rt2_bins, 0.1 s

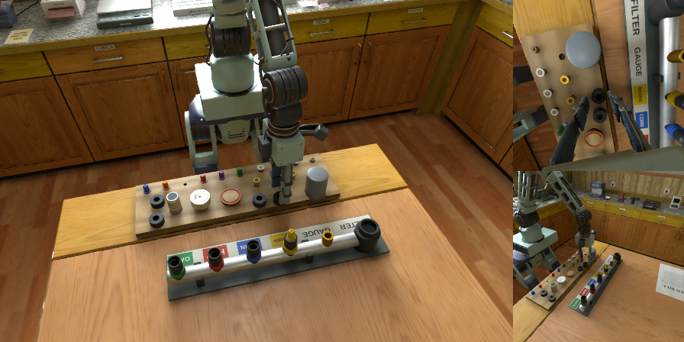R 438 36 66, 0 0 -100, 100 8 0, 45. Base. Camera 976 -139 694, -69 15 -71, 23 97 -2

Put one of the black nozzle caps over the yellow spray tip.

0 128 128 123 128 128 128 172 128 128 128
